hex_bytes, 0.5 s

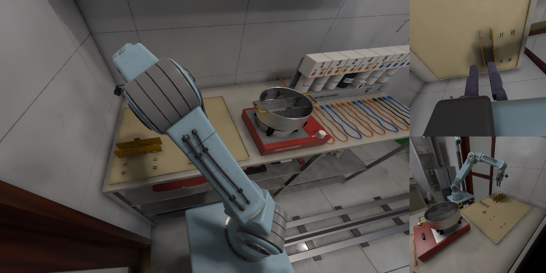R -231 410 483, 0 100 0, 20 0 -98, 17. Base. Head -12 51. Camera 647, 0 77 64, 100 0 0

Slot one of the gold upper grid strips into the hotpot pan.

3C1817B5D800800800C38800800800800800
